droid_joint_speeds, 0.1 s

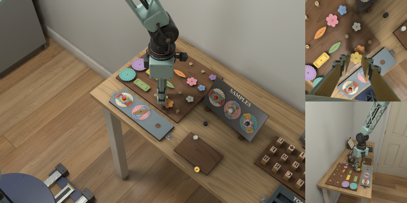R joints 28 51 105 0 24 22, 713 -362 67, 2 0 -100, -77 -64 -1, 39. Torso joints 207. Base. Camera 76 -903 1185, 43 40 -81, 67 -74 -1

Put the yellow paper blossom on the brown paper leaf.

[0.01, -0.11, 0.37, -0.09, -0.32, -1.02, 0.80, 0.000, 0.000, 0.000, 0.00]
